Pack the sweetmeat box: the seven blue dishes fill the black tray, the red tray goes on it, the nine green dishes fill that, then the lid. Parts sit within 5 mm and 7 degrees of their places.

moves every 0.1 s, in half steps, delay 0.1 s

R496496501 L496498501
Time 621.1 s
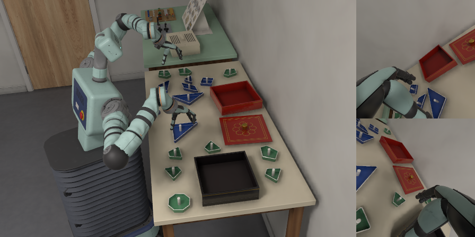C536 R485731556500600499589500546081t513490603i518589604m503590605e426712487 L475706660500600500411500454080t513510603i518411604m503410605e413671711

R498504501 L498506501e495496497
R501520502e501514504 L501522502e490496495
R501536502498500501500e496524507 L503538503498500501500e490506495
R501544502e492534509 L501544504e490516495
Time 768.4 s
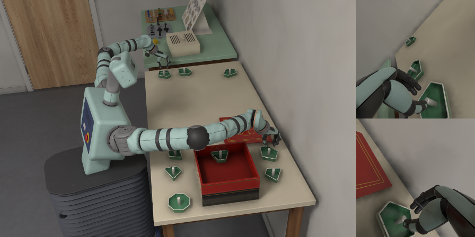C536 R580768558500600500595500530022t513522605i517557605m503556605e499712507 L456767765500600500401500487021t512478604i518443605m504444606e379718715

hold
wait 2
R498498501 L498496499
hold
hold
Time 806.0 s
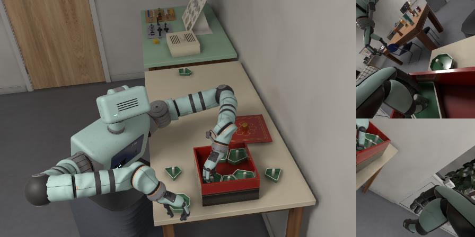C536 R479740441500600500598500479022t513522604i517556605m504556605e383688428 L510757500500600496557503582019t513477604i518445605m503445606e532719592

L499466502
L506456505t500501501i500499500m500498500
L515450508500498500500
L537456514500492500500e495482510
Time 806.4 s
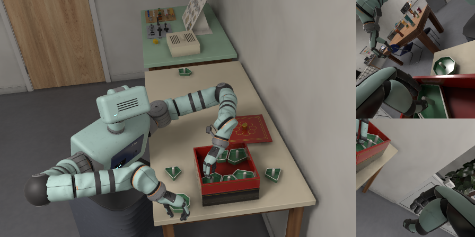C536 R479740441500600500598500479022t513522604i517556605m504556605e383688429 L511750501500600496557503582020t513477605i518444606m503444606e531717592

L565472523500486500500e494490523
L586482531502482499500e495496524
L597488534502480499500
L600492536502480499500
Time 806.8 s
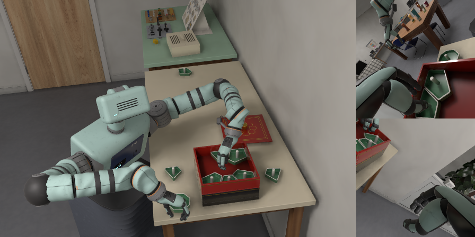C536 R479740441500600500598500479022t513522604i517556605m504556605e383688429 L527744506500600496548503588021t513478605i518444606m503443606e530714597

L600494536502478499500
L600496537502478499500
L600498536504478499500
L595504533504480499500
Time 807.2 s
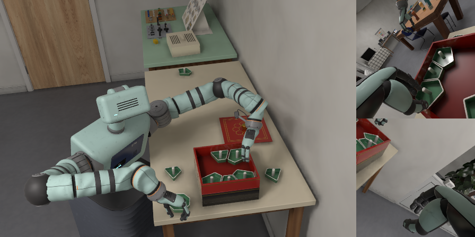C536 R479740441500600500598500479022t513522604i517556605m504556605e383688429 L550744514499600498533503594021t513478605i518444606m503443606e529715601

L584512530501482498500
L570530525501486498500
L558554521501488498500e505516490
L549570517501488498500e509526489
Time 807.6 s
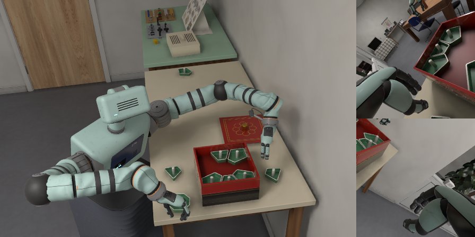C536 R479740441500600500598500479022t513522604i517556605m504556605e383688429 L567749521499600499521501598021t513478605i518444606m503443606e530718600

L544574514501490498500e507534490
L534568511502492499500e508532485
L523550508500494500500e505524488
L510530507
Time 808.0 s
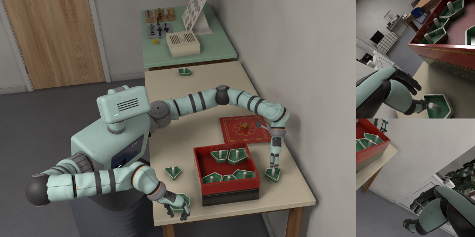C536 R479740441500600500598500479022t513522604i517556605m504556605e383688429 L577765524499600500515500599021t513478605i518444606m503443606e531723599

L501510504
hold
hold
hold
hold
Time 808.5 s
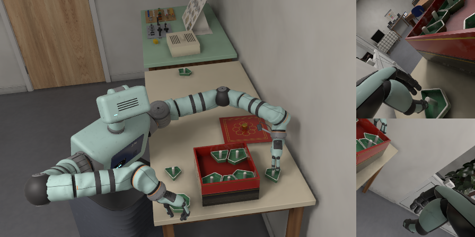C536 R479740441500600500598500479022t513522604i517556605m504556605e383688429 L578768524500600499514501599021t513478605i518444606m503443606e532725598

hold
L496494499
hold
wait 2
L497508503500498500500
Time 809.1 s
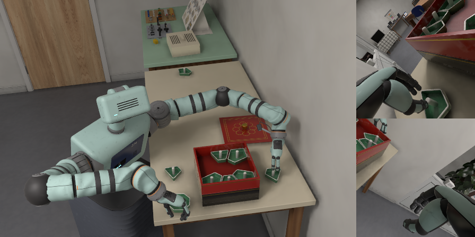C536 R479740441500600500598500479022t513522604i517556605m504556605e383688429 L578768524500600499514501599021t513478605i518444606m503443606e532725598

L497520505501498498500
L497526505
L497526503t500495500i500505500m500504500
L496518501t500493500i500507500m500506500
